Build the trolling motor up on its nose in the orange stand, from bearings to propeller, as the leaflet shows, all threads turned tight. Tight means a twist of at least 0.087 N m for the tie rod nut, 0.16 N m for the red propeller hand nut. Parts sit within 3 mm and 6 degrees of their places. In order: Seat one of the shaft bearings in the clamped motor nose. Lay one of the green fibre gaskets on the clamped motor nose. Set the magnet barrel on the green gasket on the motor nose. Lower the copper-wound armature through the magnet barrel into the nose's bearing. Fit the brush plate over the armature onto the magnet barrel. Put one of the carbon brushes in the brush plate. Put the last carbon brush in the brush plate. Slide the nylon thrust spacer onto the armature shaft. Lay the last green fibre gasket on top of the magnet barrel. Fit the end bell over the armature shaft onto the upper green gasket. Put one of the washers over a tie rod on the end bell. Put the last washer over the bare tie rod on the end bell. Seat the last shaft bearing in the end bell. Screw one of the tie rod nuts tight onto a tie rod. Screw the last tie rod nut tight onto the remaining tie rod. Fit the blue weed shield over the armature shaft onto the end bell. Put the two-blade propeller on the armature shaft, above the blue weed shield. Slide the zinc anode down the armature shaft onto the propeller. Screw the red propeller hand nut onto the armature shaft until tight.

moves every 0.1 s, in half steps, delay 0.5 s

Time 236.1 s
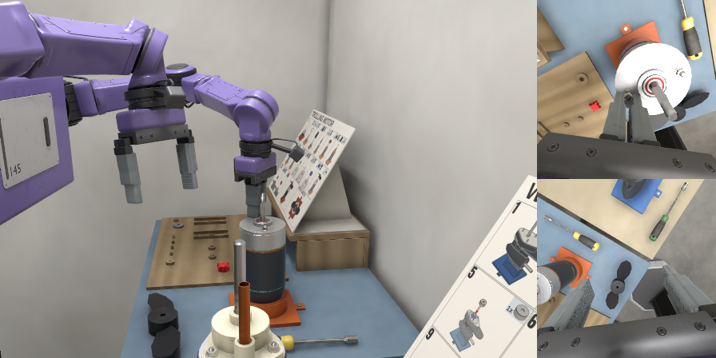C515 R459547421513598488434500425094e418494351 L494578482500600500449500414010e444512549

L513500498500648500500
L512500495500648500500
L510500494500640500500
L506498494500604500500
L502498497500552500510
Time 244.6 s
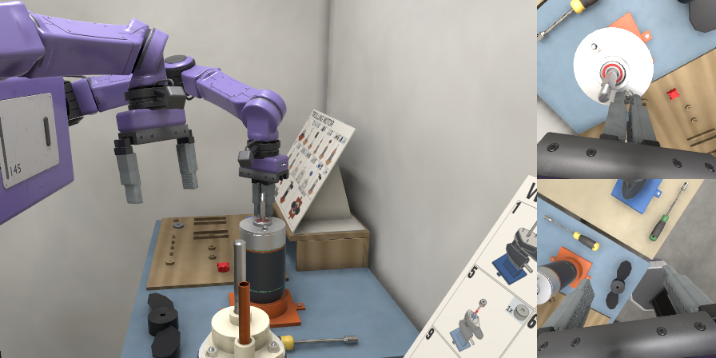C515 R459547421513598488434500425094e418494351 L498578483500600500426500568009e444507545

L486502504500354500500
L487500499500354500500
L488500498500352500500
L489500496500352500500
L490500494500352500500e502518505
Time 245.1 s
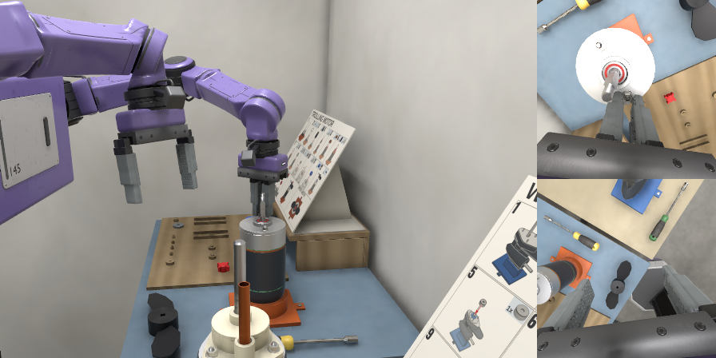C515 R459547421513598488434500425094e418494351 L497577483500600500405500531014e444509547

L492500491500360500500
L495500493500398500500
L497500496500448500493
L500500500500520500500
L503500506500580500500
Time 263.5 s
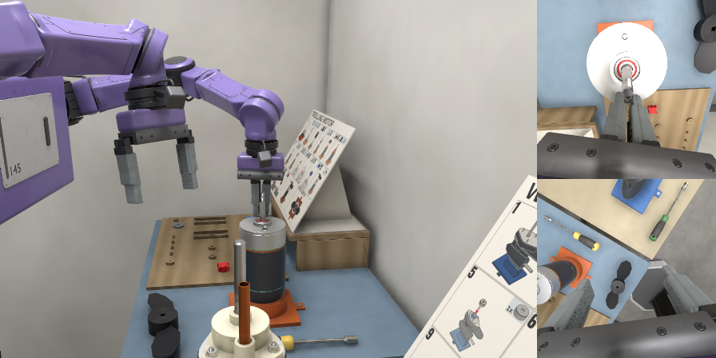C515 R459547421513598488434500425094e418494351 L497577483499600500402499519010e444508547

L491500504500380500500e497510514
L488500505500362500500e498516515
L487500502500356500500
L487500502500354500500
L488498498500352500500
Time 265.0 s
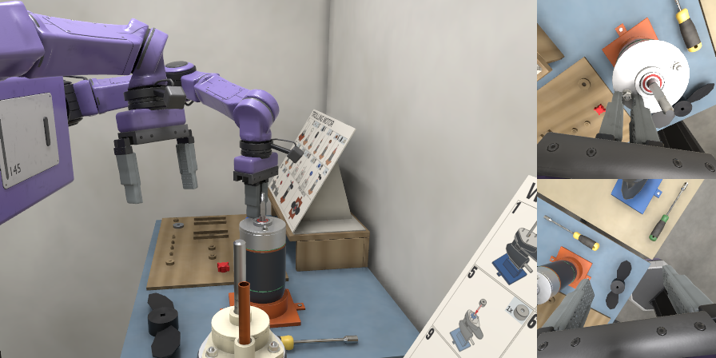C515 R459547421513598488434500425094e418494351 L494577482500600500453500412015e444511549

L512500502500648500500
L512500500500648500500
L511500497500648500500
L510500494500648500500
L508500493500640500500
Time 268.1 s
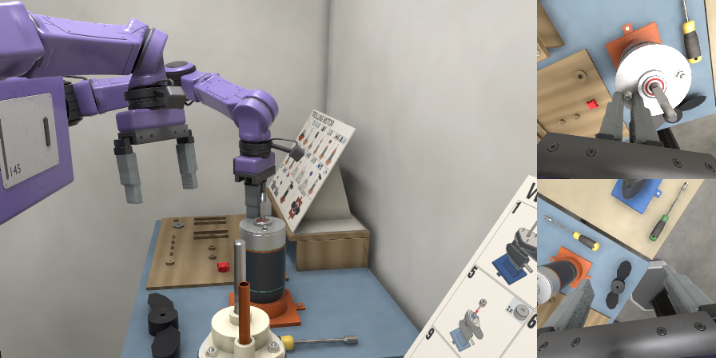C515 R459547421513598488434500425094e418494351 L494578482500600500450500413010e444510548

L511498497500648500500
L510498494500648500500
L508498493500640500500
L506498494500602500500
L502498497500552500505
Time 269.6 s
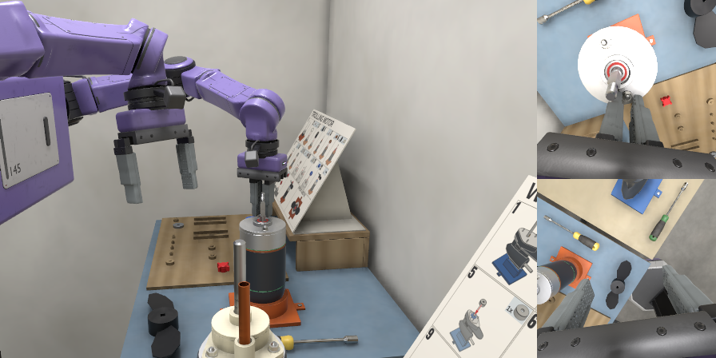C515 R459547421513598488434500425094e418494351 L497577483500600500405500531014e444508547

L494500494500398500500
L496500495500448500494
L502500501500522500500
L504500505500584500500
L508500507500626500500
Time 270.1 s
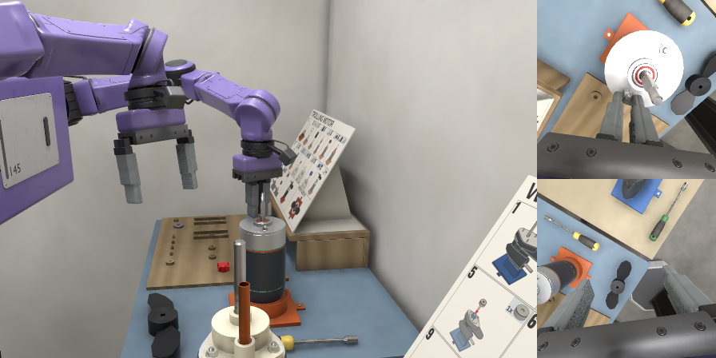C515 R459547421513598488434500425094e418494351 L494577482500600500429500430014e444511548

L510500506500646500497
L511500504500652500500
L512500502500648500500
L509500500500610500500
hold
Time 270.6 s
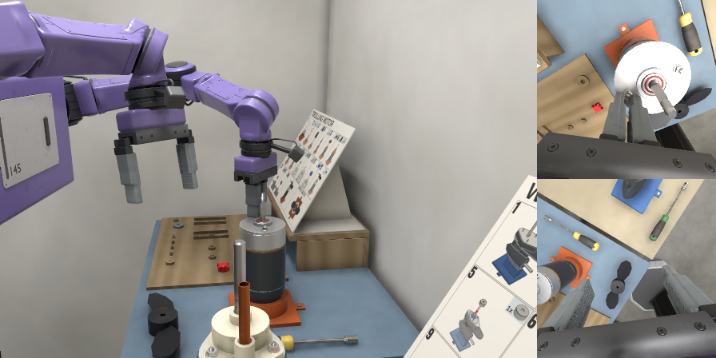C515 R459547421513598488434500425094e418494351 L494577482500600500435500424010e444510548

hold
hold
hold
hold
L496500495500462500505
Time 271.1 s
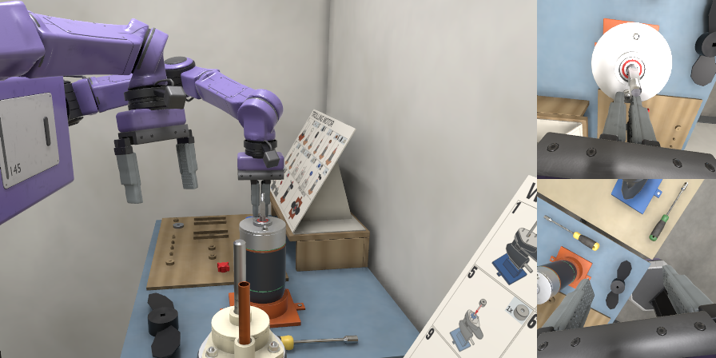C515 R459547421513598488434500425094e418494351 L496578483500600500400500500009e444508547

L492500493500422500500
L490500494500390500500
L491500495500376500500
L493500496500372500500
L493500496500378500500e502516505
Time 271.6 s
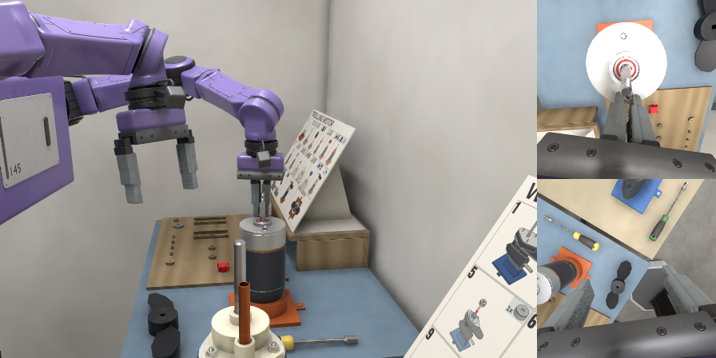C515 R459547421513598488434500425094e418494351 L496578483500600500401500511009e444508547

L495500497500410500500
L497500498500448500486
hold
hold
hold
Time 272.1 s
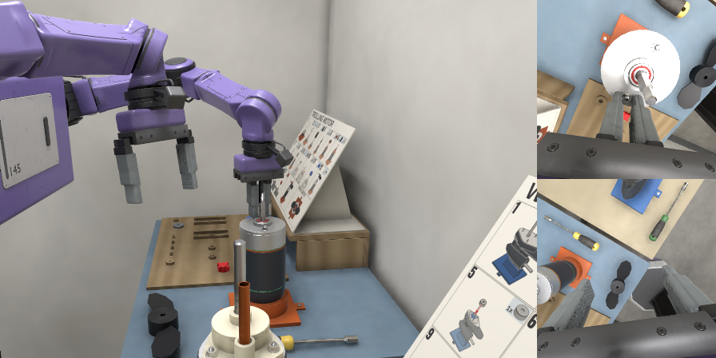C515 R459547421513598488434500425094e418494351 L495578482500600500414500449014e444509547

hold
hold
L501500503500546500500
L503500504500592500500
L507500504500632500500
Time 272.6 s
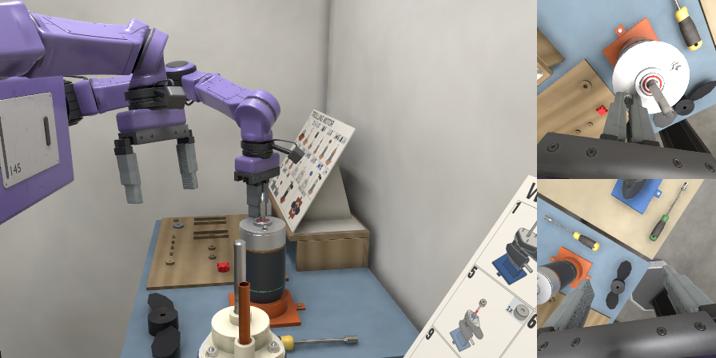C515 R459547421513598488434500425094e418494351 L494578482500600500440500420009e444511548

L507500504500648500500
L508500502500654500500
L509500500500648500500
L507498499500610500500
hold
hold
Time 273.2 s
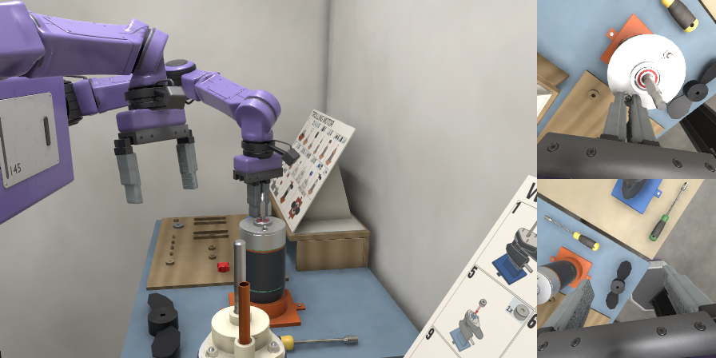C515 R459547421513598488434500425094e418494351 L495578482500600500411500455009e444509547

hold
hold
hold
hold
hold
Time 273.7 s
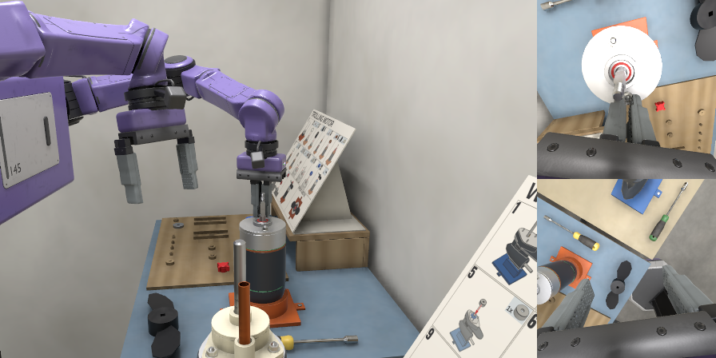C515 R459547421513598488434500425094e418494351 L497578483500600500405500530009e444508546

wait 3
L500498500500526500500
L501498498500550500500
L504498497500562500500
L502498497500556500500
L501498498500538500500
hold
hold
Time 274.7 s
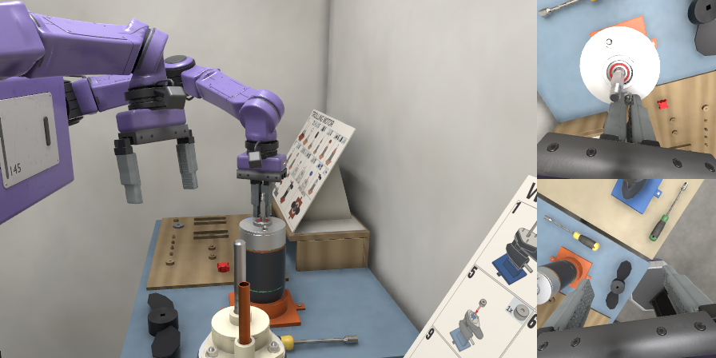C515 R459547421513598488434500425094e418494351 L497578483500600500406500534009e444508546

hold
hold
L497496501500462500510
L494496503500422500505
L492498502500388500500
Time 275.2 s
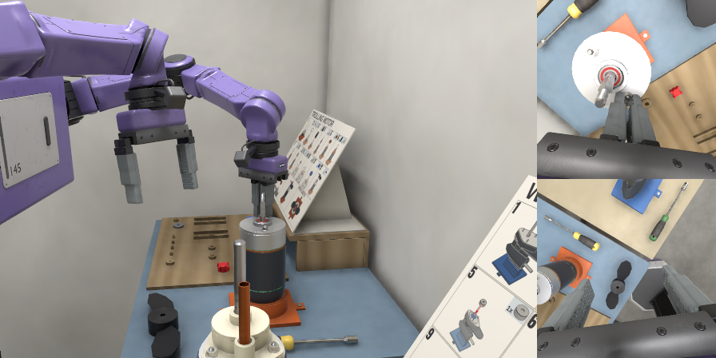C515 R460547421513598488434500425094e418494351 L497578482500600500422500562009e444507545

L489500503500376500500
L490502501500372500500e498514512
L491500500500378500500e499516511
L494500499500410500500
L497500498500448500486
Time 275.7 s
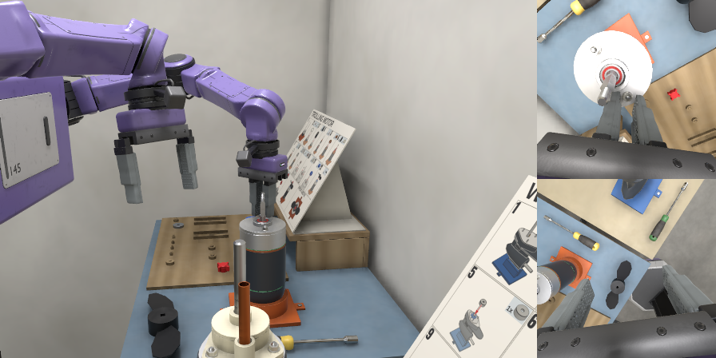C515 R459547421513598488434500425094e418494351 L497577482500600500410500544014e444507546

hold
hold
hold
hold
hold
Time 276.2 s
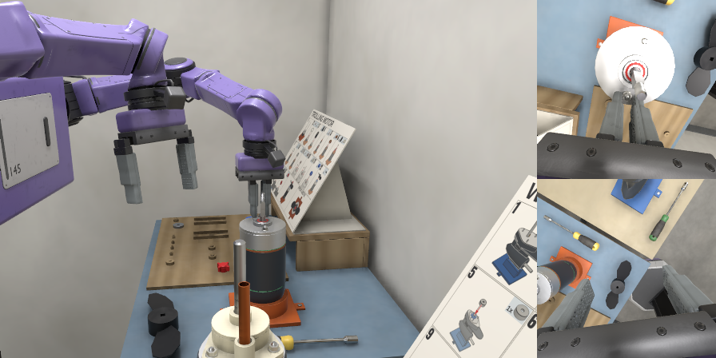C515 R459547421513598488434500425094e418494351 L495577482500600500404500473014e444509547

L502500501500540500500
L503500502500574500500
L504500500500592500500
L504500500500582500500
L503500499500556500500
hold
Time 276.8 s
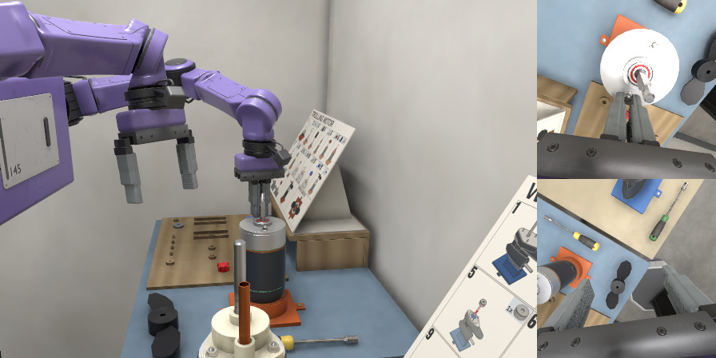C515 R459547421513598488434500425094e418494351 L495577482500600500407500464009e444509547

hold
hold
hold
hold
L502500501500540500500
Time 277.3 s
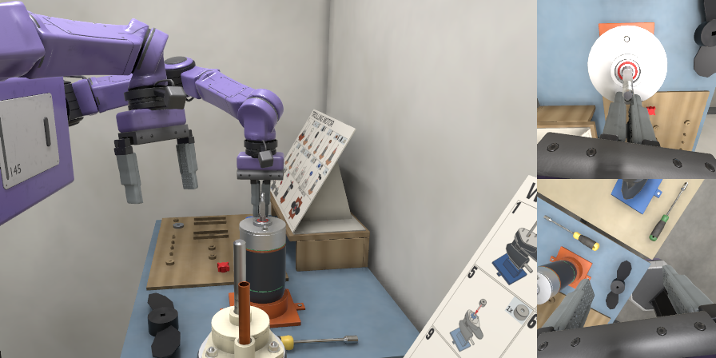C515 R459547421513598488434500425094e418494351 L496577483500600500401500512009e444508547

L503500499500576500500
L505500498500592500500
L504500497500582500500
L501500498500554500500
L501500498500530500500
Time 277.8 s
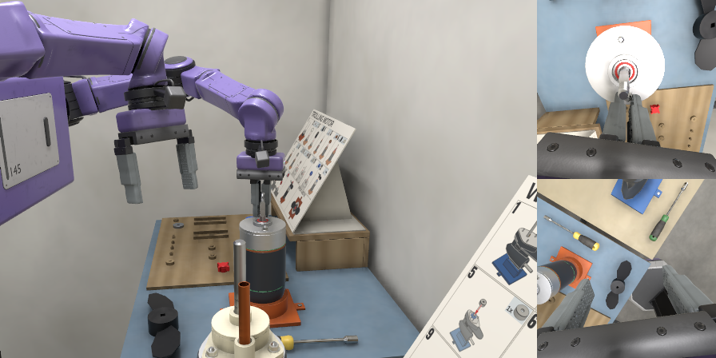C515 R459547421513598488434500425094e418494351 L496577483500600500401500515010e444508547

L500500500
hold
hold
hold
hold
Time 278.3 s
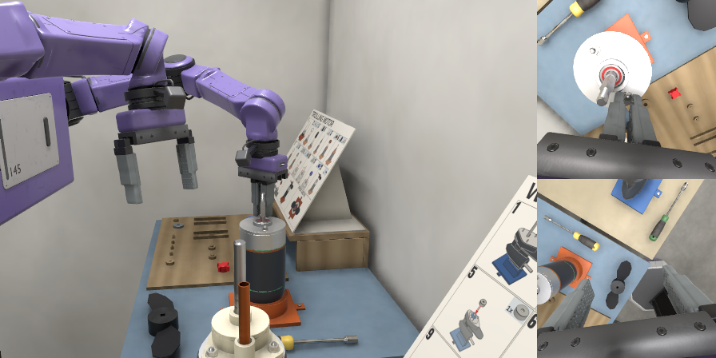C515 R459547421513598488434500425094e418494351 L497577482500600500421500561010e444507545

hold
hold
L499502502
hold
hold
L499502502500500500510
L499502502500500500505
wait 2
L500490500
L501476503500498500500
L499462522500490500500
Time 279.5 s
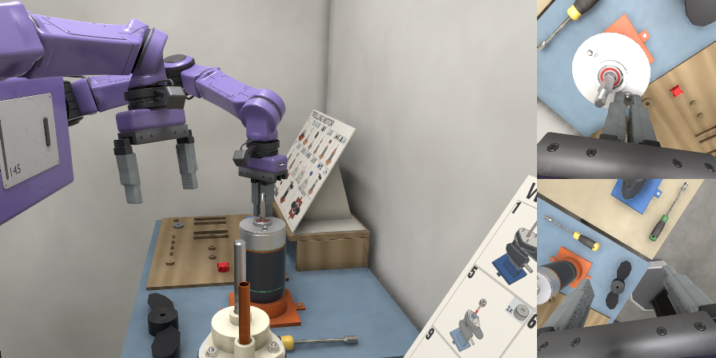C515 R459547421513598488434500425094e418494351 L497577482500600500422500563019e444507545

L497454551500476500500
L493458578500462500500
L491468598500454500500
L490490607500450500500
L491512610500448500500
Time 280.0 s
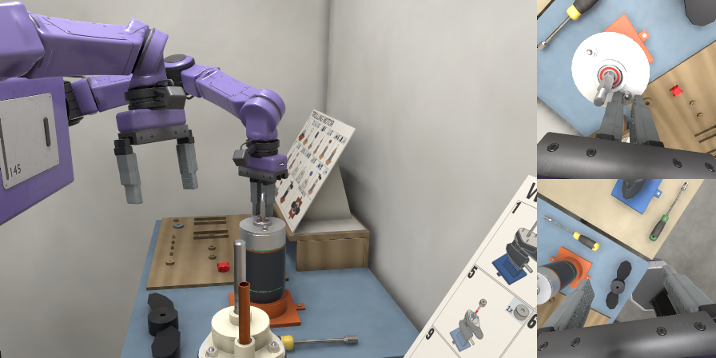C515 R459547421513598488434500425094e418494351 L497576483500600500422500562015e444506546

L491532610501448503540
L491542610501448503540
L491548610502448501540
L489550609500448500514
L489552609500446500500
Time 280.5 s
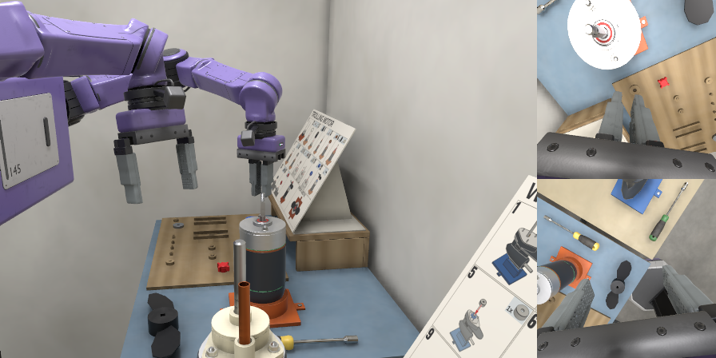C515 R459547421513598488434500425094e418494351 L496570498501600500408501540015e437504559

L488552610500446500500
L489552609502448501500
L491550610502448501500
L491550610502448501500
L491550610500448500500
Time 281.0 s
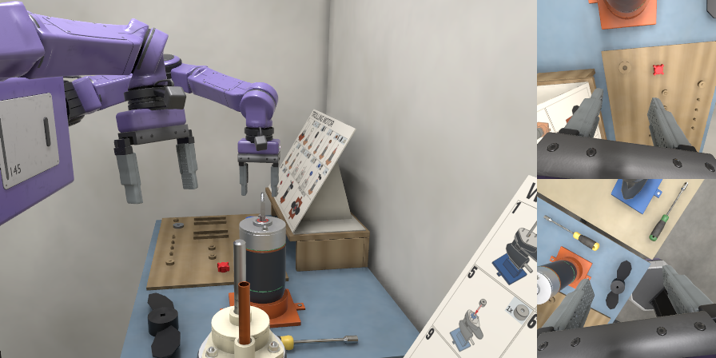C515 R459547421513598488434500425094e418494351 L495577518500600500400500509062e430507570

L489552609500448500500
L491550610500448500500e459534532
L491552610501448498500e467532525
L490552611503448499500
L488552610503448499500
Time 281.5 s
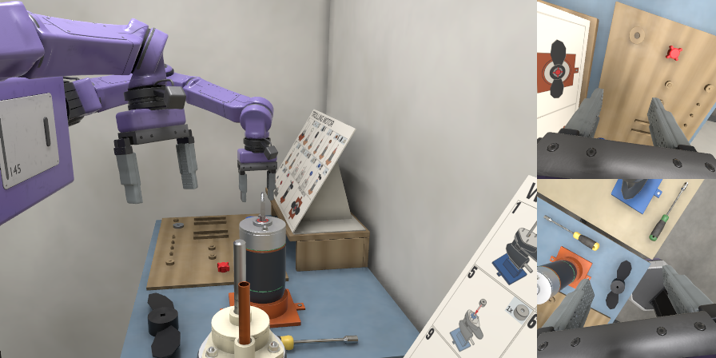C515 R459547421513598488434500425094e418494351 L493588541499600500405499470062e420514580

L488550610500448500500
L489550609500446500500
L491550610500446500500
L491550610501448498500
L491550610501448498500
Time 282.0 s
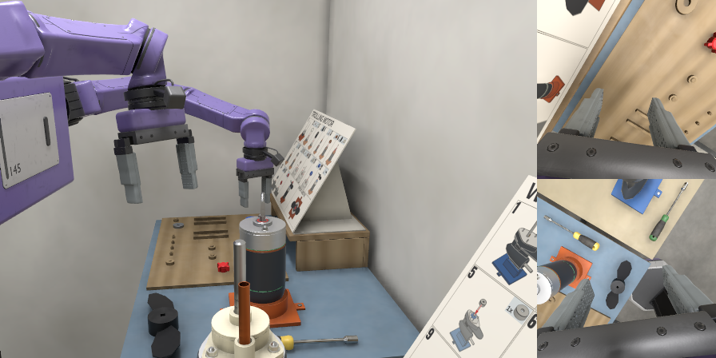C515 R459547421513598488434500425094e418494351 L491598563500600500421500439062e413519585

L490548607503450499500
L490546603502452501500
L491540589502458501500
L494532572501466498500
L495522550501476498500
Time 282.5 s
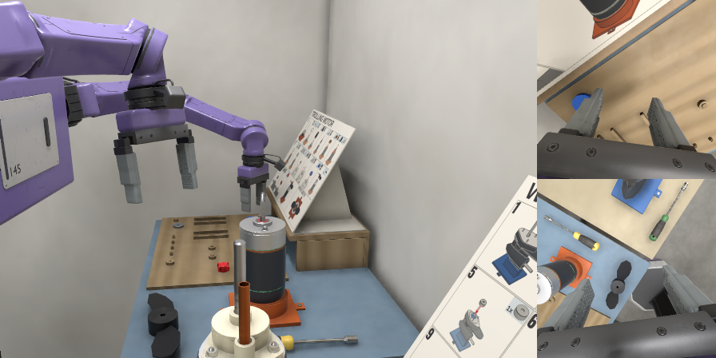C515 R459547421513598488434500425094e418494351 L489608584500600499448499415062e411523587

L498512529501486498500
L499506513
hold
L501500503500498500500
hold
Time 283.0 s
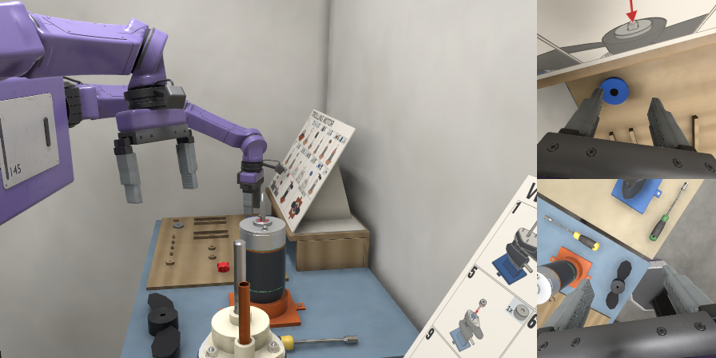C515 R459547421513598488434500425094e418494351 L488616601499600500473499404062e413527586

hold
hold
L501516498
L501530498
L501542498
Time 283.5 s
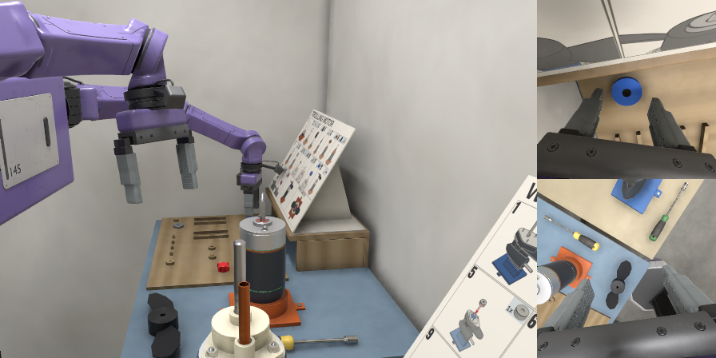C515 R459547421513598488434500425094e418494351 L487618605500600500479500402062e414528585

L501544498
L501534498
hold
L500510500501500503492
hold
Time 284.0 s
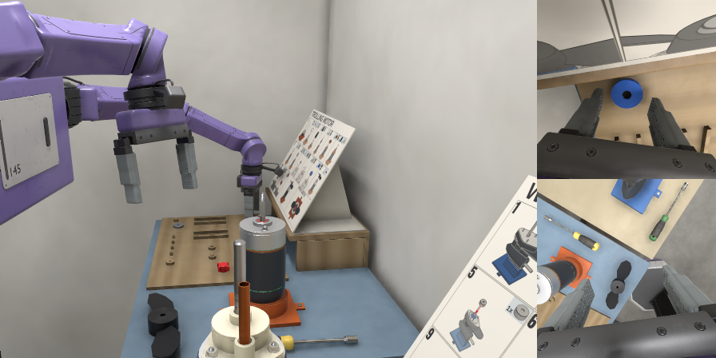C515 R459547421513598488434500425094e418494351 L488621605500600500480500402062e415529584

L498504499500500504492
hold
L498504499500500504492
hold
hold
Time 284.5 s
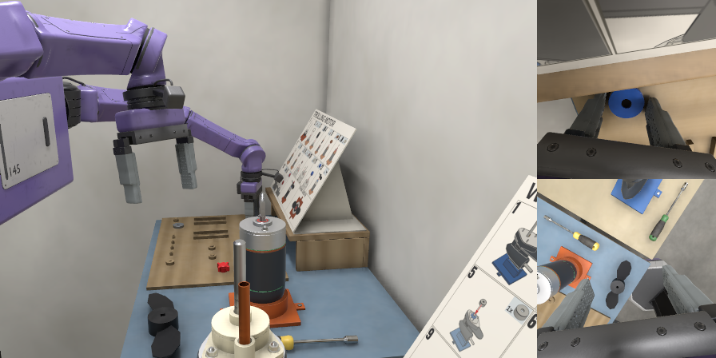C515 R459547421513598488434500425094e418494351 L488625604502600500480500402054e416531584

hold
L499488502502502505492
L499470497
L502440480501510503500
L504418456500516500500
L503410426500522500500
L503414401500524500500
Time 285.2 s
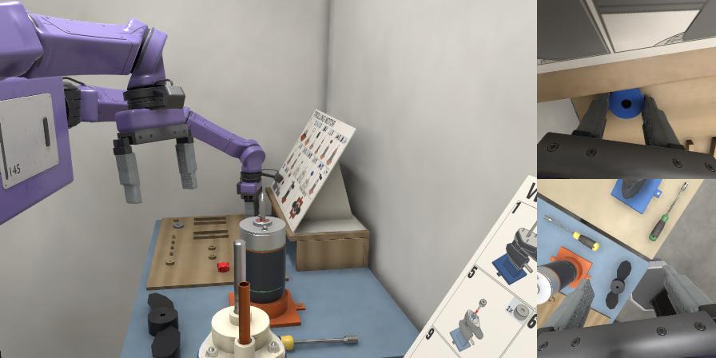C515 R459547421513598488434500425094e418494351 L488625604501600500479500402045e416531584

L506422384499526502500
L507426378499526502500
L508426376497526501500
L507426373498526499500e503484499
L505426372498526499500e510484494
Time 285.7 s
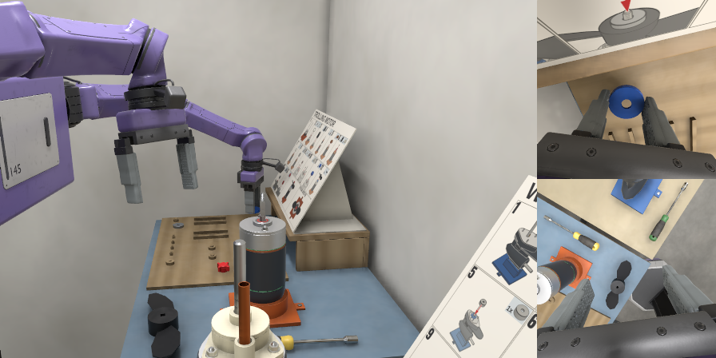C515 R459547421513598488434500425094e418494351 L488611595501600500470501405045e411524587

L505426372500528500500
L506428375500528500500
L508428376500526500500
L506428375499526502500
L506426375499526502500
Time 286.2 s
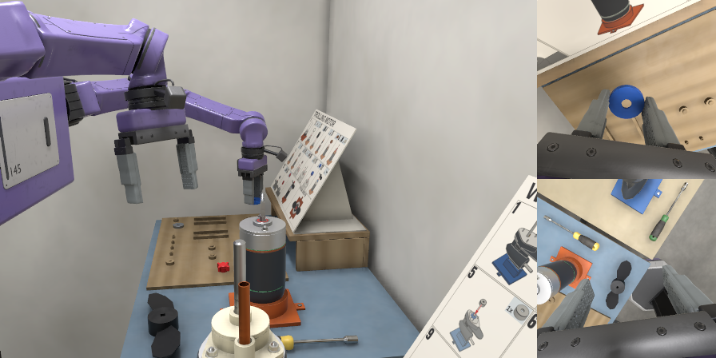C515 R459547421513598488434500425094e418494351 L490598574501600500455500411045e410520588

L506426375497526501500
L506426375498526499500
L506428375498526499500
L505428377500526500500
L508428376500526500500
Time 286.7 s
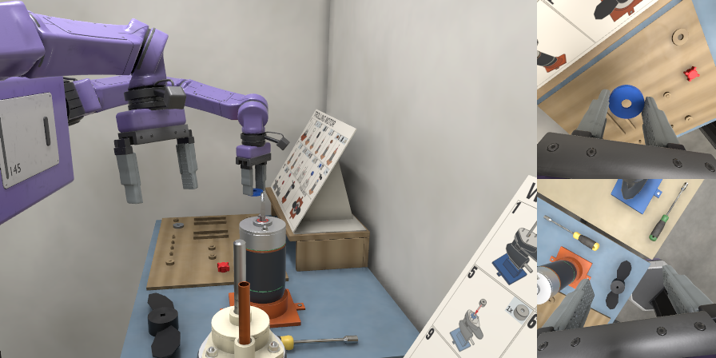C515 R459547421513598488434500425094e418494351 L491582547500600500438500422045e416514583

L507428378498526499500
L506428375498526499500
L506428375498526499500
L505436372498526499500
L506448370498528499500
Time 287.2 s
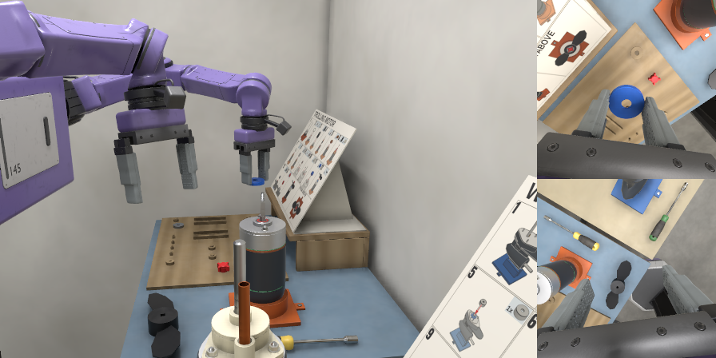C515 R459547421513598488434500425094e418494351 L492570525501600499426500432045e424508576

L506476368498526499500
L507502373498526499500
L504520395500520500500
L505522422498516499500
L502516455
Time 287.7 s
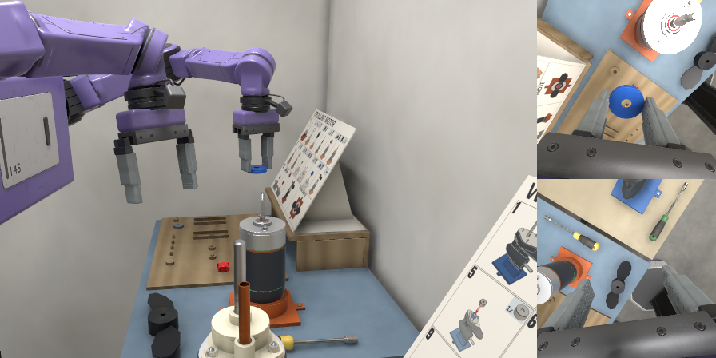C515 R459547421513598488434500425094e418494351 L494555498501600499415500448045e435499559

hold
hold
L498502499
hold
hold
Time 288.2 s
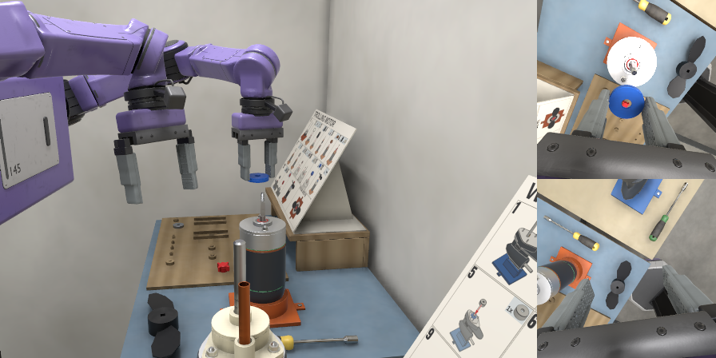C515 R459547421513598488434500425094e418494351 L495556479500600499409500459045e441499546

L504502489
L509506480502500501500
L513510468
L515514465
L511518472
L505522482
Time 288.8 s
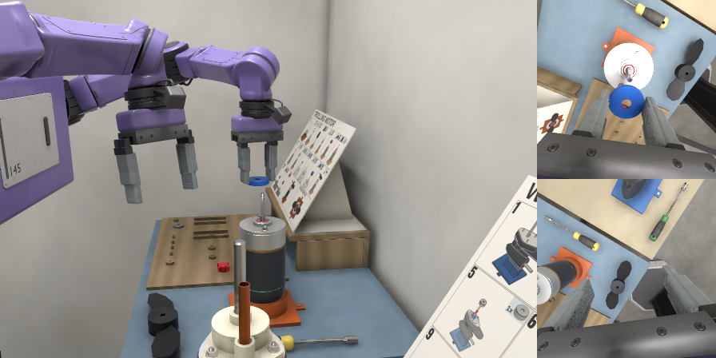C515 R459547421513598488434500425094e418494351 L495557478501600498408500461045e442499545

L501530494
L501536498
L500542500
L500544500
L500550500e507532504
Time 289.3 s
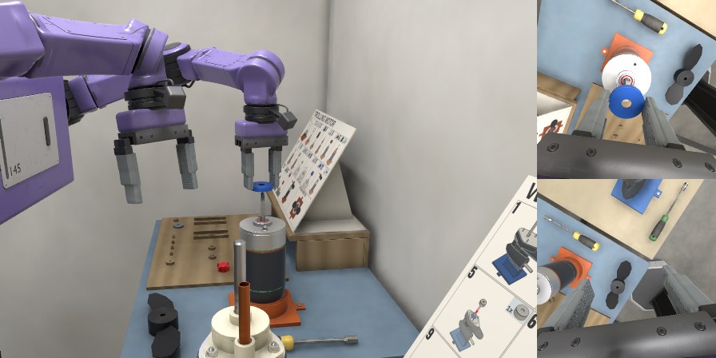C515 R459547421513598488434500425094e418494351 L497559473500600499408500461045e444500539

L500554500
L500550500
L500542500
L500532500
L497524501
